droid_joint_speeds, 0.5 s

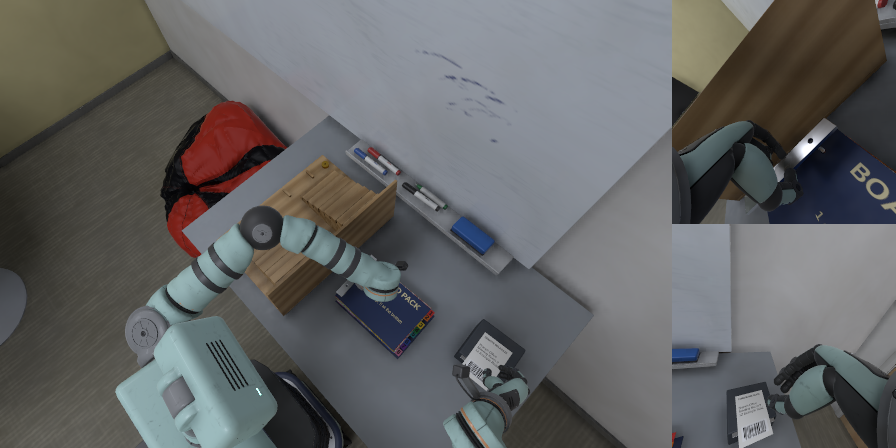R joints 76 96 -32 122 102 -94 129, 548 -301 1035, 32 39 -87, 77 -64 0, 13, tips 12 26 104, 18 52 105, 3 52 105. L joints 127 27 -114 82 -109 114 -56, 541 79 832, 0 -1 -100, 5 -100 1, 8, tips 15 -24 90, 15 -52 91, 5 -37 53. Torso joints 130. Base. Camera 307 -203 1872, 26 37 -89, 72 -69 -8

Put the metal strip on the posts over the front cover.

[0.00, 0.00, 0.00, 0.00, 0.00, 0.00, 0.00, 0.84, 0.000, 0.000, 0.000, 0.000, 0.000, 0.000, 0.000, 0.000, 0.000, -0.04, 0.02, 0.02, 0.04, -0.03, -0.07, 0.06, 1.00, 0.000, 0.000, 0.000, 0.000, 0.000, 0.000, 0.000, 0.000, 0.000, 0.000, 0.000, 0.000, 0.000]
